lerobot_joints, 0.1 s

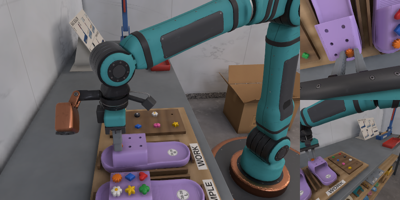R joints -14 8 97 0 75 21, 716 157 101, 1 0 -100, 14 99 0, 21. Camera 742 639 512, -20 -84 -50, -97 23 0
{"j1.pos": -13.5, "j2.pos": 8.0, "j3.pos": 96.6, "j4.pos": 0.0, "j5.pos": 74.7, "j6.pos": 21.4, "grip.pos": 19}

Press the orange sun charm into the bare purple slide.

{"j1.pos": -13.5, "j2.pos": 8.3, "j3.pos": 97.1, "j4.pos": -0.1, "j5.pos": 74.4, "j6.pos": 21.3, "grip.pos": 0}
